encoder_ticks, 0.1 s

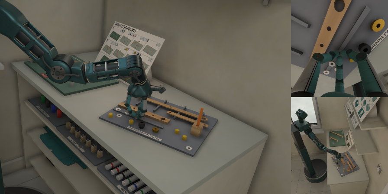R joints 76 40 66 34 -84 123, 274 -511 813, 0 0 -100, -96 27 0, 7, tips 0 -10 152, 11 6 152, -11 6 152. Torso joints 611. Base. Camera -748 -718 1393, 89 16 -43, 23 -97 12
2908,2500,2801,2433,1093,3451,7,0,-10,152,11,6,152,-11,6,152,611,0,0,2048

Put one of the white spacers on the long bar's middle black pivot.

2908,2501,2797,2433,1095,3450,0,0,-7,151,7,4,150,-6,3,150,611,0,0,2048
